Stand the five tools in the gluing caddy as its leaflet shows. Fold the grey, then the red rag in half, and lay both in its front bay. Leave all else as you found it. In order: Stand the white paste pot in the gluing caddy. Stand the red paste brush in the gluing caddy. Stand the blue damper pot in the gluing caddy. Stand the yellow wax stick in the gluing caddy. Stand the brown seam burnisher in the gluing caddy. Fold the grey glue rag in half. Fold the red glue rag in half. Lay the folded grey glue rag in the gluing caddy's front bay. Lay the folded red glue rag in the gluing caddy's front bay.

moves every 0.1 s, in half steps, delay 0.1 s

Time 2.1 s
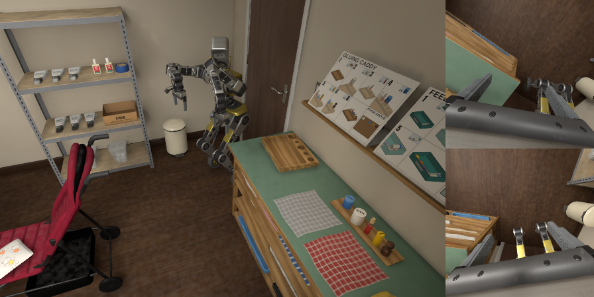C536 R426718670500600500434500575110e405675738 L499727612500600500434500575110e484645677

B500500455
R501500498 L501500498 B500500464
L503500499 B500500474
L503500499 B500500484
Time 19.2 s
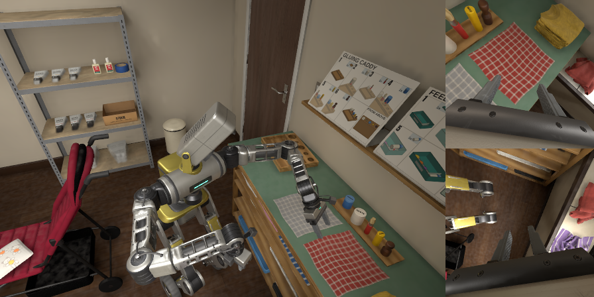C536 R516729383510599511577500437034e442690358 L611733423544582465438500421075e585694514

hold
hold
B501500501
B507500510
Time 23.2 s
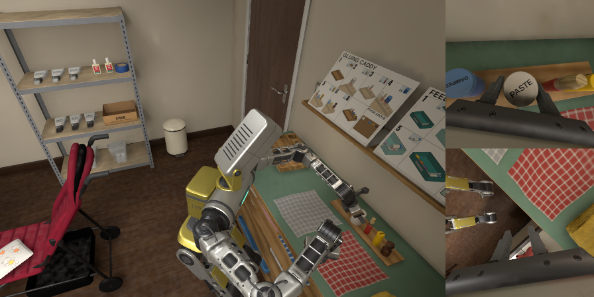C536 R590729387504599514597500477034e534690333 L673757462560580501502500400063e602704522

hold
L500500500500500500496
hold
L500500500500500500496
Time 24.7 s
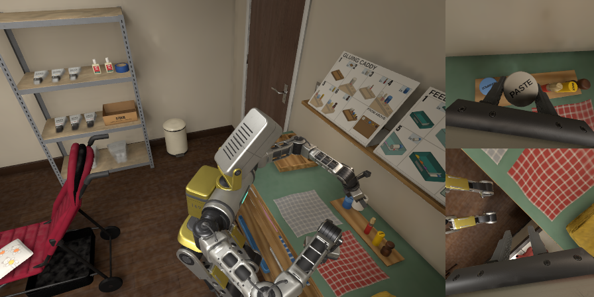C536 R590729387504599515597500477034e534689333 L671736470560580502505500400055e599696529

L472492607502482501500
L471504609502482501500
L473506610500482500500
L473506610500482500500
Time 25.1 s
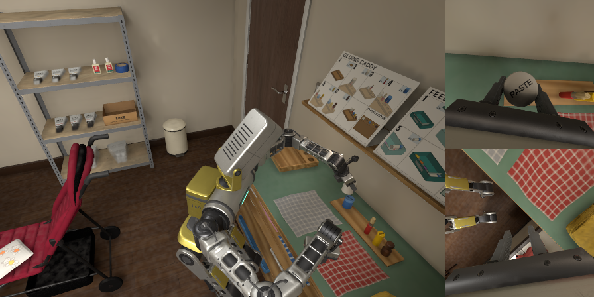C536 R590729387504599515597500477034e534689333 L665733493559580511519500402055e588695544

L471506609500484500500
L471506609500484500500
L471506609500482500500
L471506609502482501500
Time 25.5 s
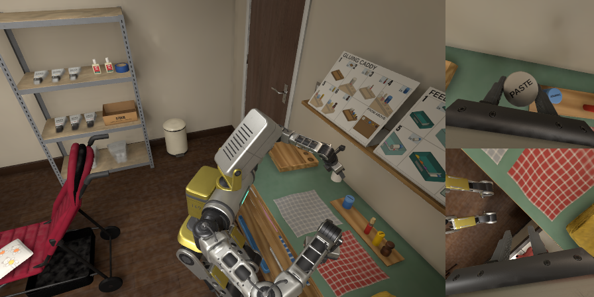C536 R590729387504599515597500477034e534689333 L659735517558580518531500405055e574696556

L471506609500482500500
L471506609500482500500
L469506609500484500500e440504524
L469506609502484501500e444508520
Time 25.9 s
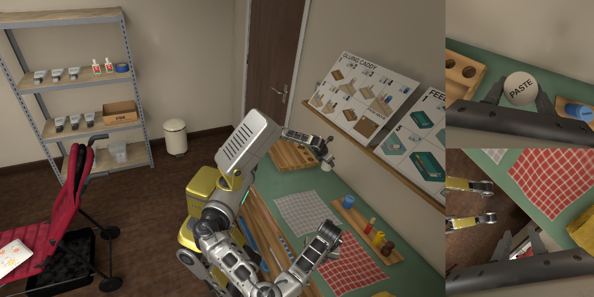C536 R590729387504599514597500477034e534689333 L653736541554580526543500410055e560696563

L470506611502482501500e450506516
L471504609500482500500e453502513
L471504609501484498500e457500510
L469506609501484498500e462500508
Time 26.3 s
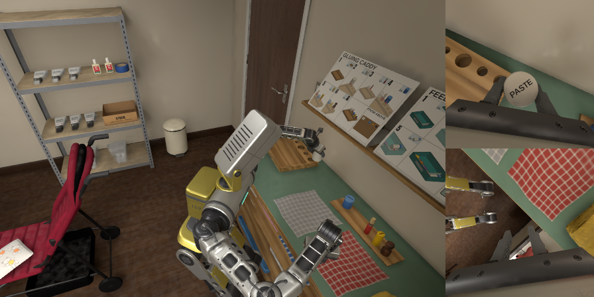C536 R590729387504599514597500477034e534689333 L647737562551580532553500415055e549697566

L469506609500482500500e472502505
L470506607500482500500e480502502
L472506607500482500500e486502503
L469506609502482501500e491500501
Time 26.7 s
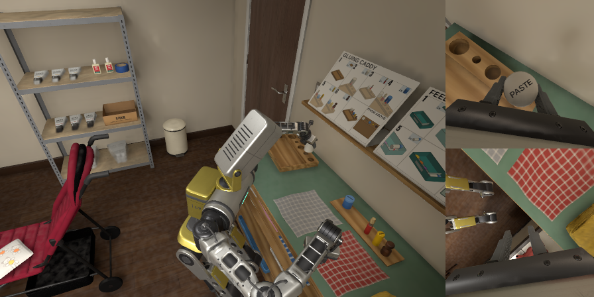C536 R590729387504599514597500477034e534689333 L640739589546580539565500424055e542697567

L469504609502484501500e498502499
L469504609500484500500e505502498
L470506607501482498500e513502499
L470508607503480499500e525500498
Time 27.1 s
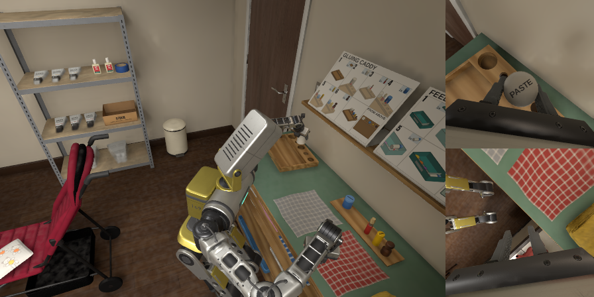C536 R590729387504599514597500477034e534689333 L633740613541580544574500432055e542698568

L471512605502480501500e540506493
L475520594500486500500e547506492
L481526575500492500500
L489516541
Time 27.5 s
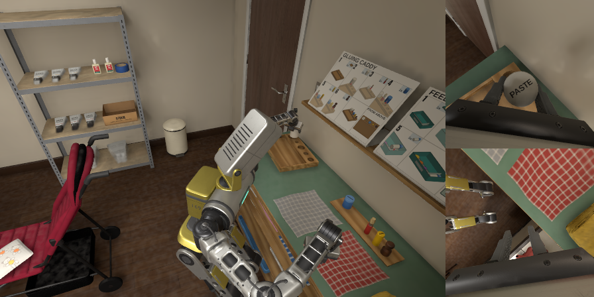C536 R590729387504599514597500477034e534689333 L627744635535580549582500443055e549699566

L499504513503498499500
hold
L501498498500500500500
hold
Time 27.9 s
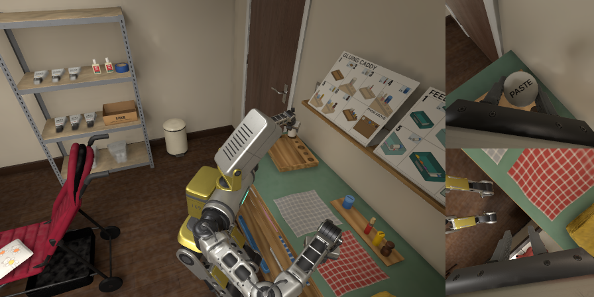C536 R590729387504599514597500477034e534689333 L626746641534579551583500444055e553699565

hold
L506504501
L513508501
L513508501
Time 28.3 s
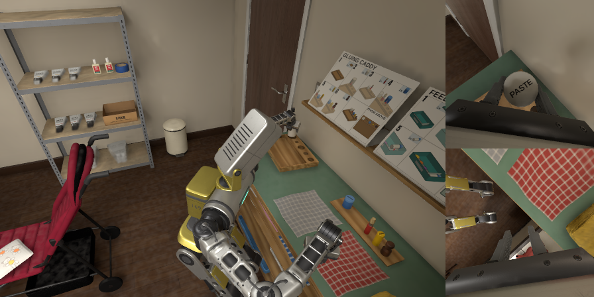C536 R590729387504599514597500477034e534689333 L626746641534579551583500444055e554699565

L506508501
L502510501
L503514499
L501520498
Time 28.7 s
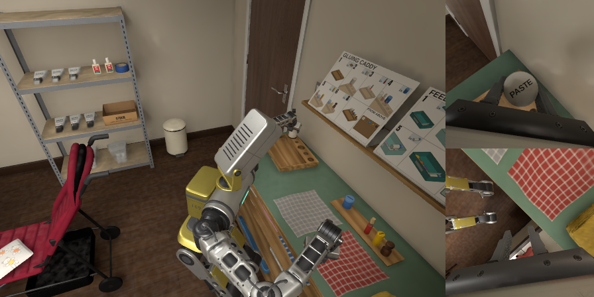C536 R590729387504599514597500477034e534689333 L628749641534579551583500444055e557699564

L500522500
L500528500
L500526500
L498514499
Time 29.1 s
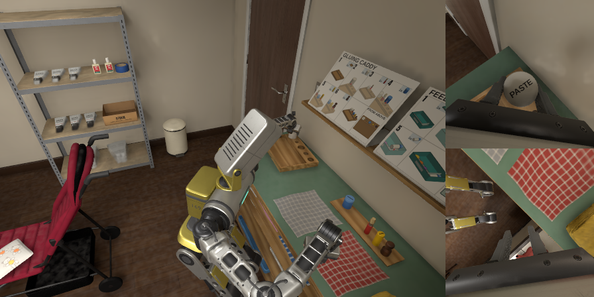C536 R590729387504599514597500477034e534689333 L628753641534579551583500444055e558699564

L500504500
L500500500
hold
L500500500500500500515
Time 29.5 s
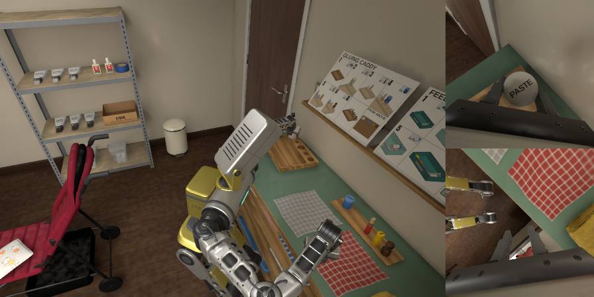C536 R590729387504599514597500477034e534689333 L628756641534579550583500444055e559699563

hold
hold
hold
L499498497
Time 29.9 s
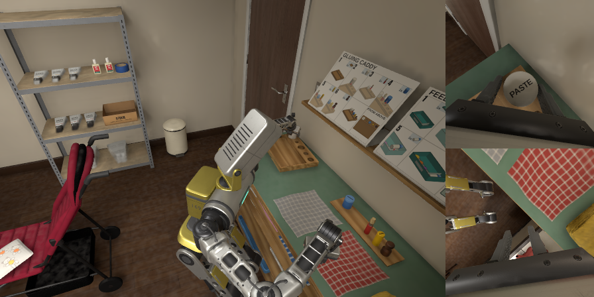C536 R590729387504599514597500477034e534689333 L628756641534579550583500444070e559699563

L494476484
L487448470
L487432449500504500500
L495436426499510502497
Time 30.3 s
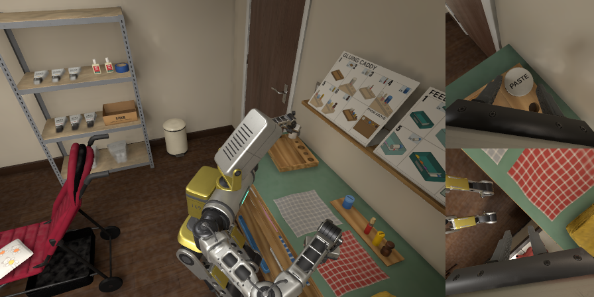C536 R590729387504599514597500477034e534689333 L626748636534579550583500444070e552699566

L509456408498514504500
L520480398498518504500
L526496392496520505500
L527500390496520505497e490502502
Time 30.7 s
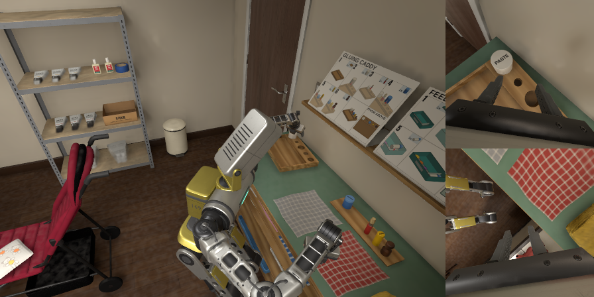C536 R590729387504599514597500477034e534689333 L628740616538580546576502435067e540697568

L527500390496520505500e498504499
L527500390498520506500e506502501
L529500391498520506500
L529500391497520503496
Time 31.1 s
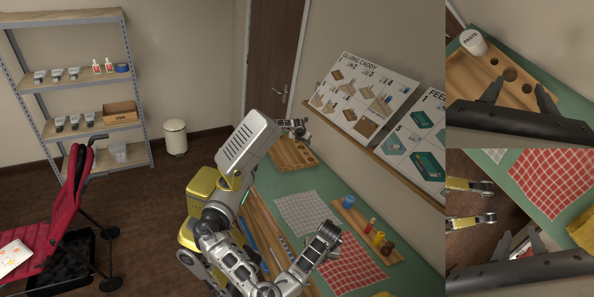C536 R590729387504599514597500477034e534689333 L634740593541582539566503425064e539697568

L526500392497520503500
L526498394498520506500
L526498394498520506500
L526498392498520506497
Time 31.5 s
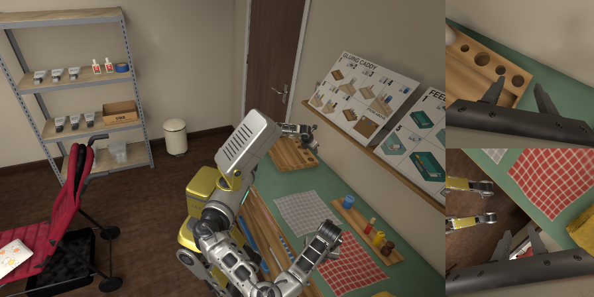C536 R590729387504599514597500477034e534689333 L640739569544584532554504416060e544696567

L526498392498520504500
L526498392498520504500
L526498394497520503500
L526498394496520505496
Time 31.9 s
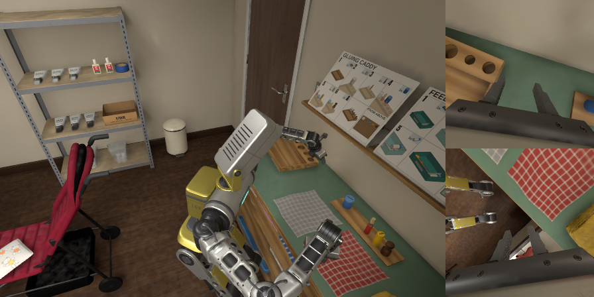C536 R590729387504599514597500477034e534689333 L645739546545586524540504409057e554696565

L526498392498520506500
L526498392498520504500
L526498394498520504500
L526496394498520504497
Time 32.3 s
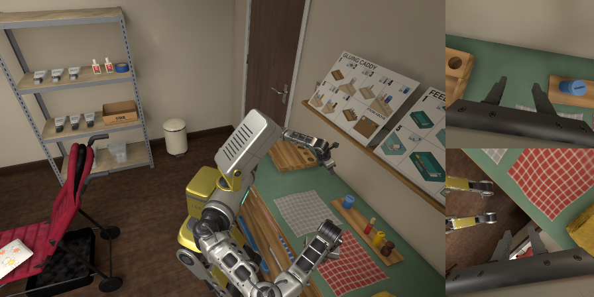C536 R590729387504599514597500477034e534689333 L651738522545588516526504404053e568696559

Re498500499 L526496394498520504500e565494454
L526498394498520504500
L526496394498520504500
L524498393498520504496
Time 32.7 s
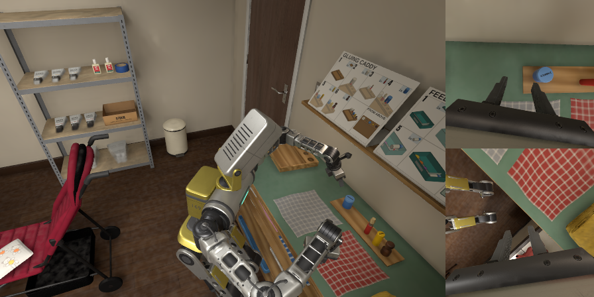C536 R590729387504599514597500477034e534689333 L656737502545589509513504401050e582696550

L524498393497520503500
L524498393497520503500
L524496393498520504500e549494425
L524496393498520504497e547492420
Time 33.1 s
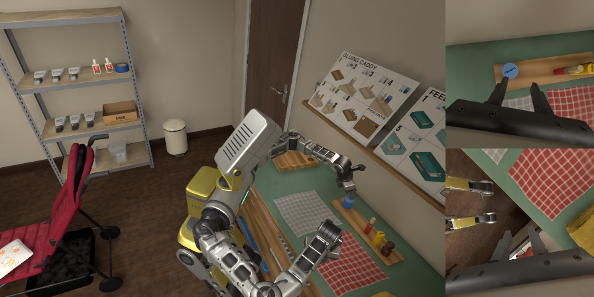C536 R590729387504599514597500477034e534689333 L661737479543590501498502400046e595696536

L526496394498520504500e539492419
L525498395498518504500
L520496413498516504500
L513496434497512501500
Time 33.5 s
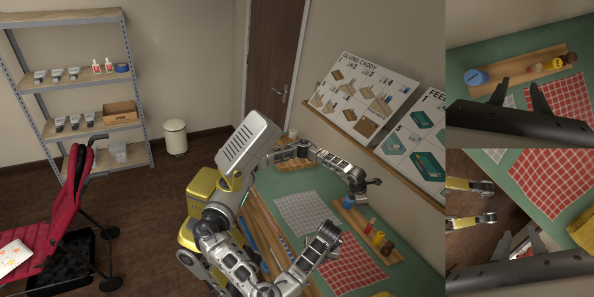C536 R590729387504599514597500477034e534690333 L667736453539592494482501402043e604695517

L509498465498506499500
hold
hold
hold
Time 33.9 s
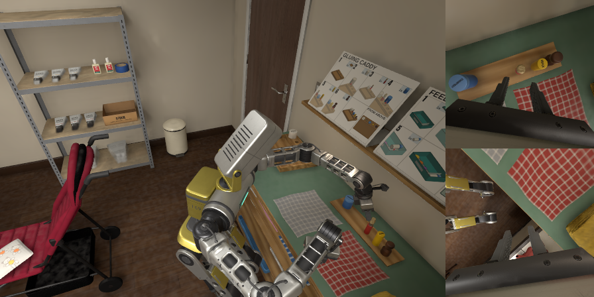C536 R590729387504599514597500477034e534690333 L668736446538592492478500402043e606694509

L508522497500492500500
L518544494500484500500
L520556493500482500500
L521554496500484500500
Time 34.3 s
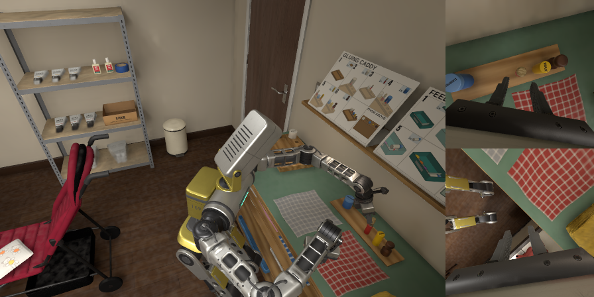C536 R590729387504599514597500477034e534690333 L671742445539592495485500401043e606696507

L521552496500490500500
L520550498
L520548500
L518542499
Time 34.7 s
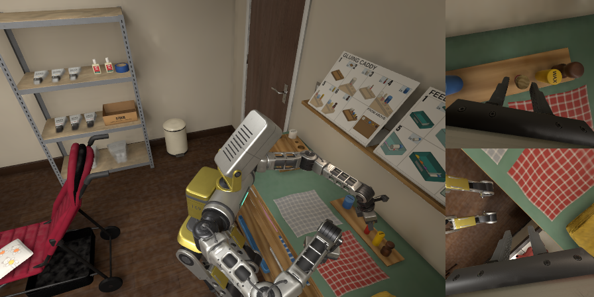C536 R590729387504599514597500477034e534690333 L675752445539592497492500400043e607701502

L510526498
hold
hold
L502498501500500500496
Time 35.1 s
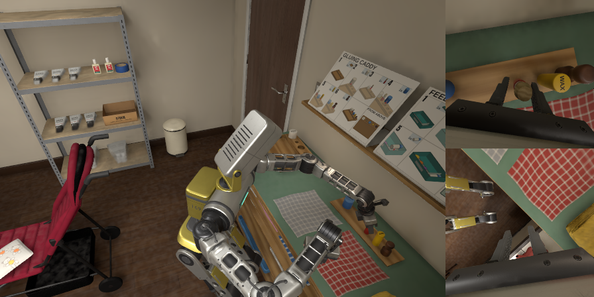C536 R590729387504599514597500477034e534690333 L677758444539592497491500400043e607704500

hold
L500500500500500500496
L498500499500500500496
L500500500500500500496
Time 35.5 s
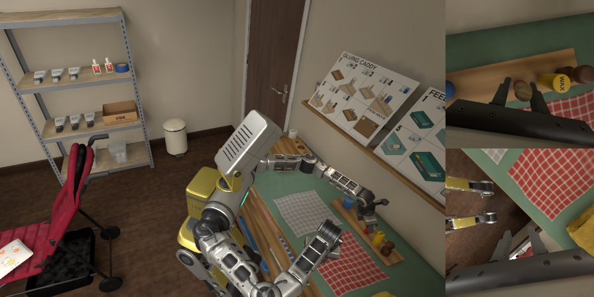C536 R590729387504599514597500477034e534690333 L677758445539592497491500400035e607704500

L500500500500500500496
L500500500500500500496
L500500500500500500496
L500500500500500500496
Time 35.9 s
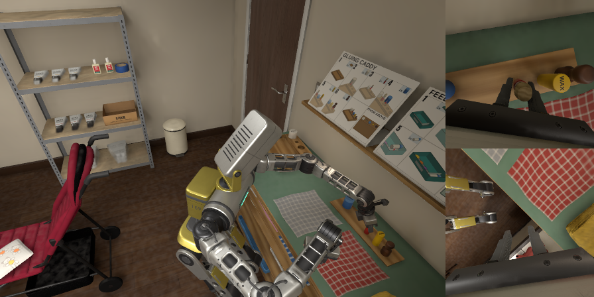C536 R590729387504599514597500477034e534690333 L677758444539592497491500400027e607704500

L500500500500500500496
L500500500500500500496
L500500500500500500496
hold
L500500500500500500496
hold
L500500500500500500505
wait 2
L498464504
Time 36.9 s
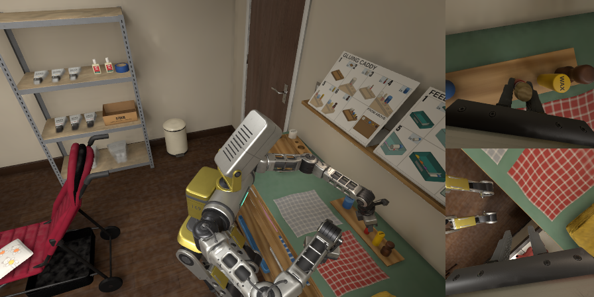C536 R590729387504599514597500477034e534690333 L677758445539592497491500400023e607704500

L497430512e499464517
L492412529500498500500e499456532
L486418553500494500500e495462548
L482438579499484502500e487476566
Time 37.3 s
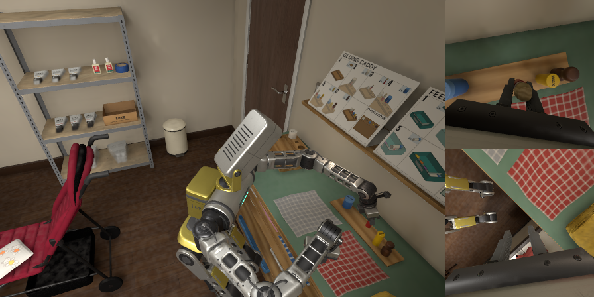C536 R590729387504599514597500477034e534690333 L676746448539592497492500400023e607698504

L476462596499478502500e481486576
L473486604500478500500e473496584
L474498606500478500500e467500584
L474504608500478500500e461502581
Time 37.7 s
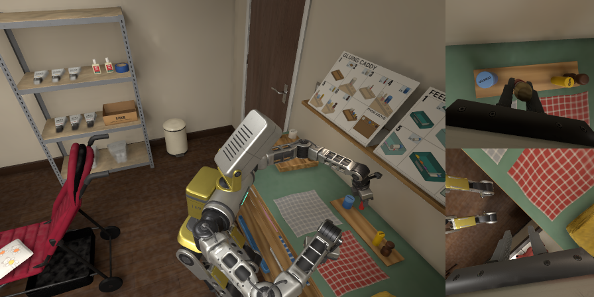C536 R590729387504599514597500477034e534690333 L672737464539592501504500400023e603695520

L472506607502480501500
L472504607502480501500
L474504608499480502500
L474506608499480502500
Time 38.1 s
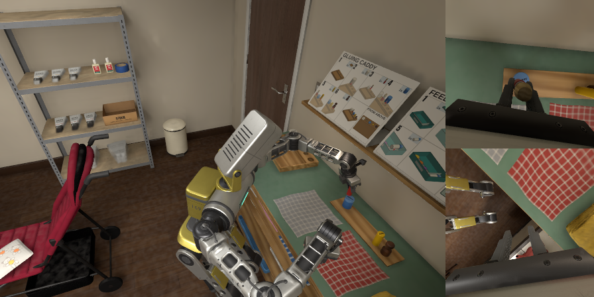C536 R590729387504599515597500477034e534690333 L665737490538592508521500402023e594696537

L472506606500480500500
L472504606500480500500
L472504607500480500500
L472506607502480501500
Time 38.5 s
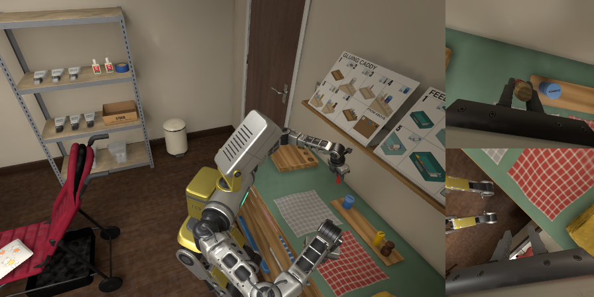C536 R590729387504599515597500477034e534690333 L660738511537592513534500406023e582697550

L472506606502480501500
L472504606500480500500
L472504607500480500500
L472504607500480500500
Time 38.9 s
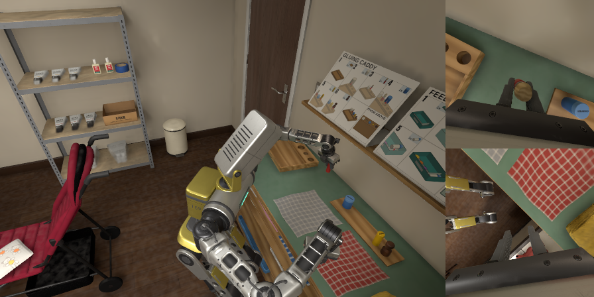C536 R590729387504599515597500477034e534690333 L653739537534592519549500413023e570697558

L474504608502480501500
L472504607502480501500
L472504607500480500500
L472504606500480500500e469506511
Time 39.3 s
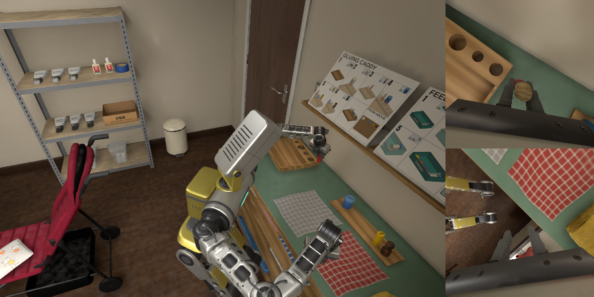C536 R590729387504599514597500477034e534690333 L647740561530592524562500421023e561697563

L472504606500480500500e476508510
L472504606500480500500e479504508
L472504607501480498500e486498507
L470506607502480501500e495500502
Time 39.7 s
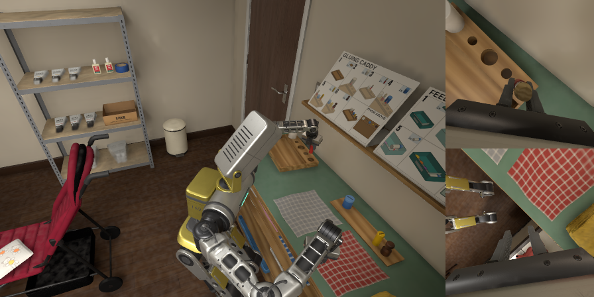C536 R590729387504599514597500477034e534690334 L641741584527592528573500431023e555698565

L471506605502480501500
L472506606502478501500
L473510604501476498500
L476518592501482498500
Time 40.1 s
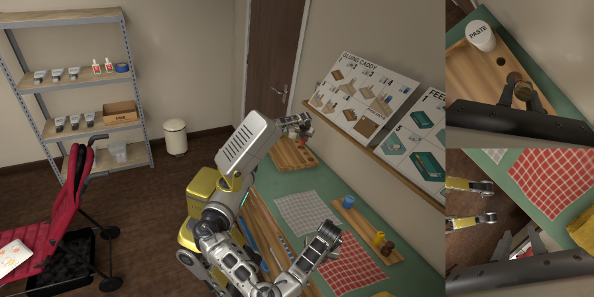C536 R590729387504599514597500477034e534690333 L635743607522592532583500444023e556698565

L479526574502490501500
L489518541
L499506513502498501500
hold
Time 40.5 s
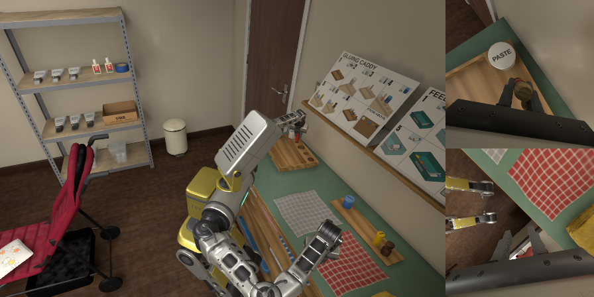C536 R590729387504599514597500477034e534690333 L631747623519592534587500451023e562698562

L501500498500500500500
hold
L498506499
L499512497
